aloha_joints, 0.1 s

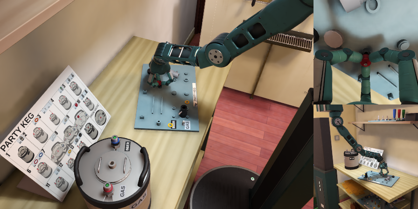R joints 27 29 42 -36 -44 -121, 496 -260 833, 0 0 -100, -41 91 0, 16, tips 0 -16 135, 14 8 135, -14 8 135. Torso joints 828. Base. Camera 321 665 1705, 14 -67 -73, -98 -20 0
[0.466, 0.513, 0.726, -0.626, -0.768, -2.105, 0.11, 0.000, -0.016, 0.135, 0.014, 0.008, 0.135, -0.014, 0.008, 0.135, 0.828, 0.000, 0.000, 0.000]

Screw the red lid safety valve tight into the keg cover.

[0.396, 0.457, 0.944, -0.532, -0.890, -2.250, 0.01, 0.000, -0.009, 0.131, 0.002, 0.001, 0.127, -0.004, 0.001, 0.127, 0.828, 0.000, 0.000, 0.000]
